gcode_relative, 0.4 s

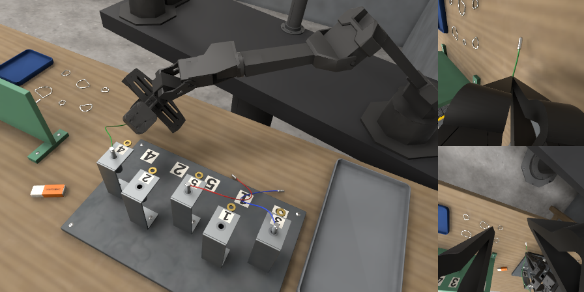R 329 -262 1051, 11 11 -99, -72 69 -1, 46. L 522 -48 893, 25 -58 -77, -13 77 -62, 0. Camera 833 384 1408, -55 -34 -76, -59 80 6

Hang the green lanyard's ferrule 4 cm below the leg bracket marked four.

T2 G91 G1 X5.2 Y15.6 Z16.6 A5.4 B-7.3 C0.1 S0.0
